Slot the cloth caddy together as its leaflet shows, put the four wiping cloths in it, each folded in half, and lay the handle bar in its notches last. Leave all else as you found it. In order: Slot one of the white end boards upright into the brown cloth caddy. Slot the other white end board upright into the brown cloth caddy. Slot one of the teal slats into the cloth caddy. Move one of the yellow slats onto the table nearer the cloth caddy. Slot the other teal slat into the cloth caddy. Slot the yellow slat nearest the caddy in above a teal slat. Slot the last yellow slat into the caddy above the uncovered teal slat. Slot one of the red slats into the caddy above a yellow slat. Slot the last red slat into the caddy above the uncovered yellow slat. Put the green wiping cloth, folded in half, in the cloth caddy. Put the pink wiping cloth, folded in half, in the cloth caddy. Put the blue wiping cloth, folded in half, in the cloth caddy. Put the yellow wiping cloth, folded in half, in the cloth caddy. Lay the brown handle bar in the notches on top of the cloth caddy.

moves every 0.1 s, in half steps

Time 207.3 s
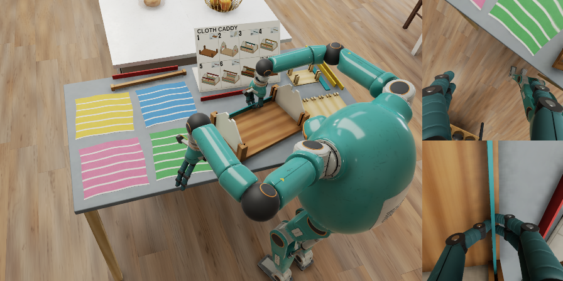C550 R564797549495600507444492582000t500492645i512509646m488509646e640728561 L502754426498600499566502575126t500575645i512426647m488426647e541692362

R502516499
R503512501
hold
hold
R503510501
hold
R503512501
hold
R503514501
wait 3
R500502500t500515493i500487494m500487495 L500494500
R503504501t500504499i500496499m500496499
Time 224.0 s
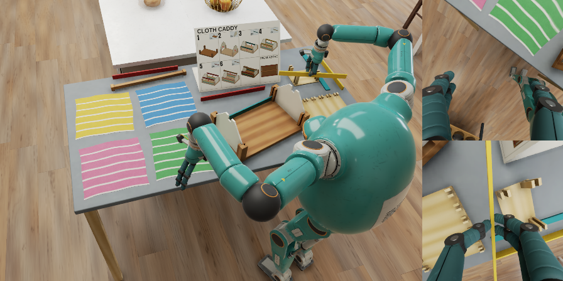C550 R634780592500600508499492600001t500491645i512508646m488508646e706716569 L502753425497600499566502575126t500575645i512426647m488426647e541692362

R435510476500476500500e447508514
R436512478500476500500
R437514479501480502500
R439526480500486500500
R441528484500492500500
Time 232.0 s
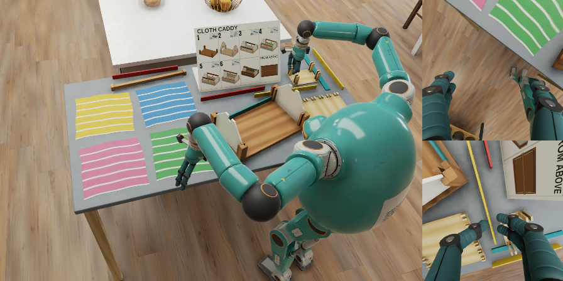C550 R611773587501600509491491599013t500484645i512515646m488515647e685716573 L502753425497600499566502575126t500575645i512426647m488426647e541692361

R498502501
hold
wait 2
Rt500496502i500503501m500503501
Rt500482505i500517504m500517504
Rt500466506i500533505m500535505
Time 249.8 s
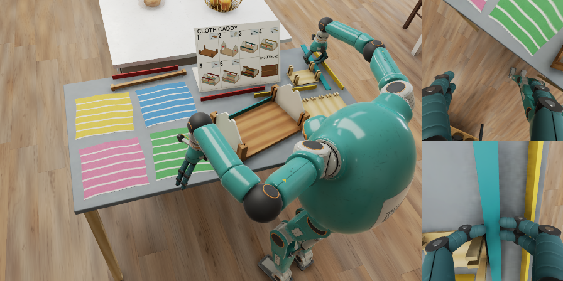C550 R651802636500600500596500527019t500481630i512517630m488517630e688732572 L502752425497600500566502575126t500575645i512426647m488426647e542691361

Rm500494498
hold
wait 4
R500496500
R500492500
R500488500
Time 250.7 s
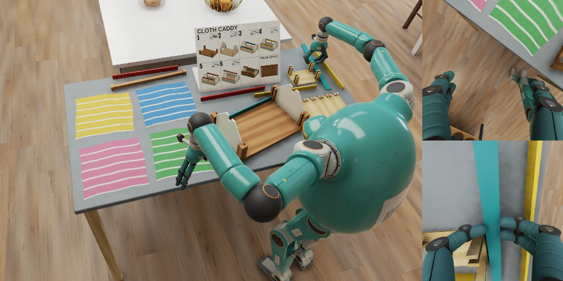C550 R651801636500600500596500527019t500481630i512517630m488517630e688731572 L502752425497600500566502575126t500575645i512426647m488426647e542691361

R500486500
R500486500
R500488500
hold
R500498500
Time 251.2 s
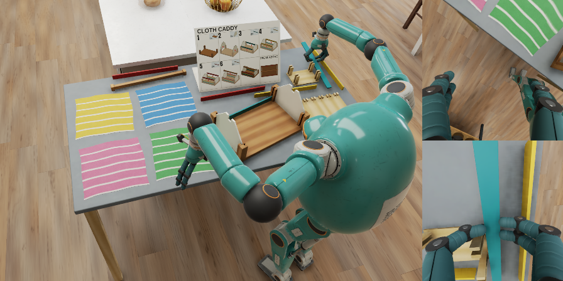C550 R651798636500600500596500527019t500481630i512517630m488517630e689730572 L502752425497600500566502575126t500575645i512426647m488426647e542691361

hold
hold
R500498500 L500496500t500491500i500509500m500509500
R500494500 L500492500501500502500t500487500i500512500m500512500
R500486500 L503494501t500488500i500511500m500511500
R501478497 L504496505t500491500i500511500m500511500
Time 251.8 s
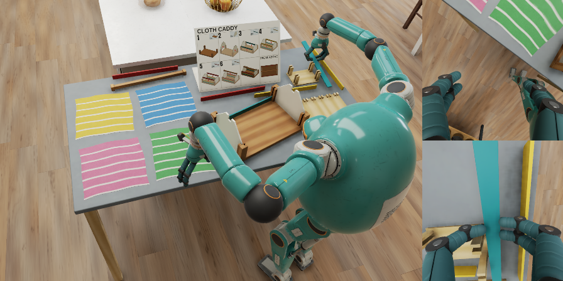C550 R651797636500600500596500527019t500481630i512517630m488517630e689729572 L502751425496600501566502575108t500563646i512437647m488437647e542691360

R501472497 L505494511501502497500t500494500i500511500m500511500
R499468498 L508492518t500494500i500511500m500511500
R499464498 L510490524501504497500t500494500i500511500m500511500
R501464497 L513488529500504496500t500494500i500511500m500511500
R501464497 L513486531502504495500t500493500i500511500m500511500
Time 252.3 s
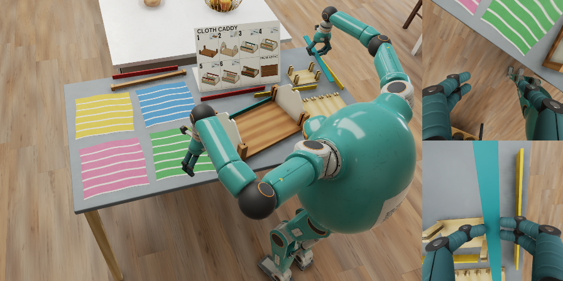C550 R651787636500600500596500527019t500481630i512517630m488517630e691725572 L505748432499600502568499573080t500553646i512455647m488455647e539692363

R501464497 L515486535503504497500t500492500i500511500m500511500
R501466497 L515486535503504497500t500491500i500512500m500512500
R501466497 L515484535502506495500t500491500i500512500m500512500
R499468494502496499500 L515484535502506495500t500491500i500506500m500506500
R500474491502490499500 L515486535502504495500t500489500i500506500m500506500
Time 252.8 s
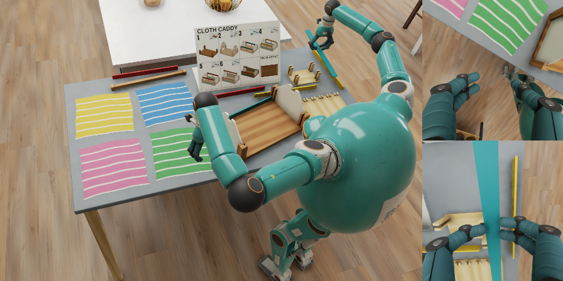C550 R651777635501600501595499530019t500481630i512517630m488517630e693721572 L509744441503600504572495569052t500539646i512470647m488470647e533694368

R501480487503482497500e518482497 L517486534502504495500t500488500i500504500m500504500
R501484482504478494500 L515484535500504496500t500499499i500502499m500502499
R501486482507476495500 L515484535500504496500t500493498i500507498m500507498
R503488481507474495500 L515486535503504497500t500496500i500501500m500501500
R503488481505474496500 L515486535503504497500t500493499i500504499m500504499
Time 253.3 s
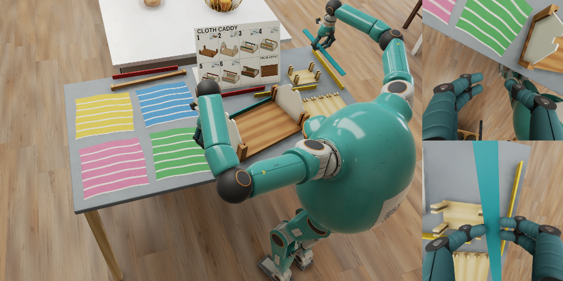C550 R652773630504600507586493550019t500481630i512517630m488517630e699717571 L513740451507600505574491567036t500529645i512475646m488475646e526696376

R502488480505474496500 L515484535502506495500t500487497i500509498m500509498
R500488480506474493500 L515484535502506495500t500498500i500501500m500501500
R501486482506474493500 L515486535502504495500t500502501i500496501m500496501
R501486482505474496500 L515486535502504495500
R503486481505474496500 L515484535503504497500t500503501
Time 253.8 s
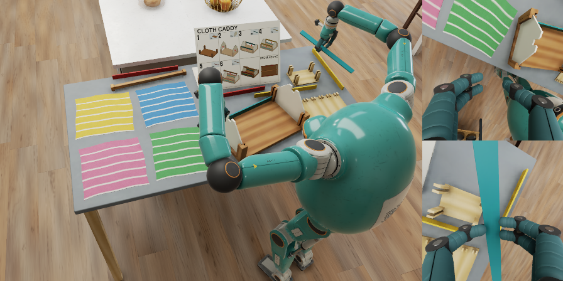C550 R652769625506599514571486569019t500481630i512517630m488517630e706714569 L517736461512599507576486563033t500526645i512475646m488475646e520698385

R502488480505474496500 L517484534503504497500
R503488481507476495500 L517486534500504496500
R503488481506476493500t500510494i500494498 L515486535500506496500
R503488481504474494500 L515486535503506497500
R500486480505474496500 L517488534503504497500e492496532
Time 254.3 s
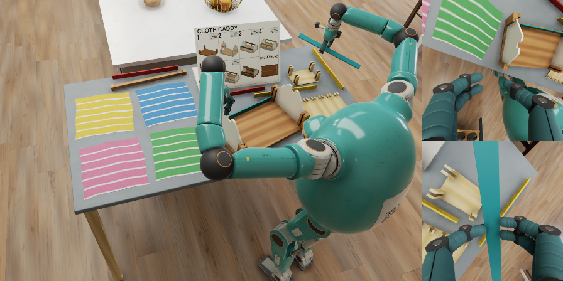C550 R653766620507598521551478583019t500482630i512518631m488518631e711712567 L522732471516598508579483559035t500527645i512475646m488475646e515699395

R503486481507474495500 L517490534502504495500
R503488481507474495500 L520492535502504495500
R503490481505474496500 L520494535502504495500
R501488482505474496500 L521494534503504497500
R503486481506476493500 L523496534501504497500
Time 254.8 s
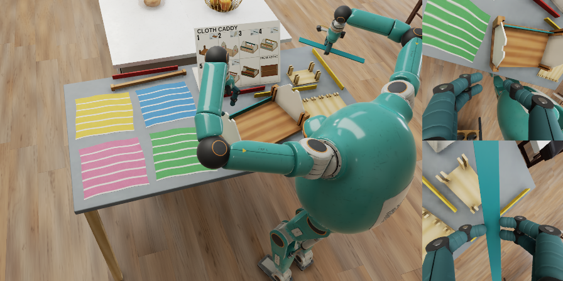C550 R653762616505596528530472591019t500482630i512518631m488518631e717709564 L527730479520598509580479556035t500527645i512475646m488475646e513699404

R502488480506476493500 L521496534501504497500
R500486480505474496500 L521496534502504495500
R495488478506474498500 L523498534502504495500
R490490478506476499500 L521498533503504497500
R493496483503486501500 L513498520
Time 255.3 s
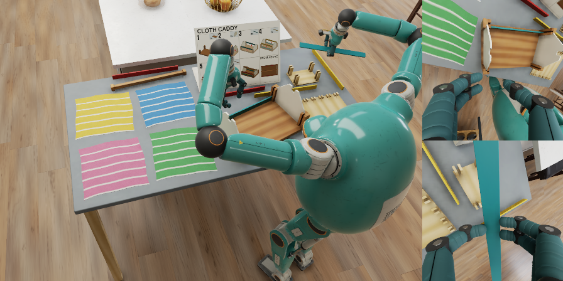C550 R653759610501594534507466594019t500482630i512518631m488518631e722707561 L533729489524597509581475552035t500527645i512475646m488475646e512700414

R498498494
R500500500500500500500
hold
R500500500
hold
R498498501 L498502501
R497496503 L498504501
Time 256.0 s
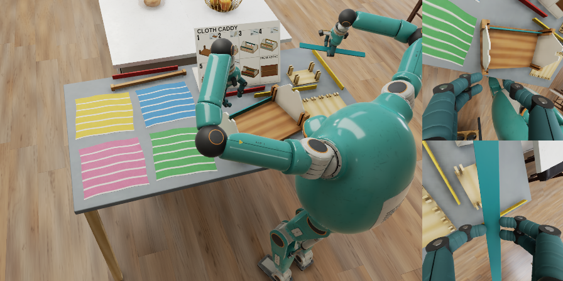C550 R652759610500594535505465594019t500482630i512518631m488518631e722707561 L533729490524597510581475552035t500527645i512475646m488475646e511700415

L498504501
hold
hold
hold
R488500483503488503500e509490492 L509500516499502498500
R475498467507478506500 L517500530500504496500
